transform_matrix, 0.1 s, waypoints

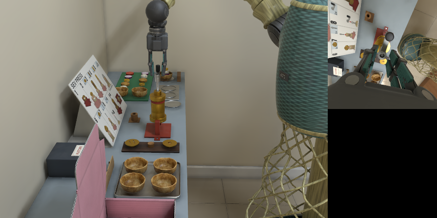R 612 -253 276, 1 0 -100, -96 27 -1, 32. Base. Camera 938 1152 735, -22 -89 -40, -97 24 -1
matrix: -0.273 -0.962 0.005 0.612 -0.962 0.273 -0.003 -0.253 0.001 -0.006 -1.000 0.276; gripper: 0.032
base: 0.000 0.000 0.000

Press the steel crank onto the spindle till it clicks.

matrix: -0.270 -0.963 -0.005 0.612 -0.963 0.270 0.000 -0.253 0.002 0.005 -1.000 0.269
base: 0.000 0.000 -0.001
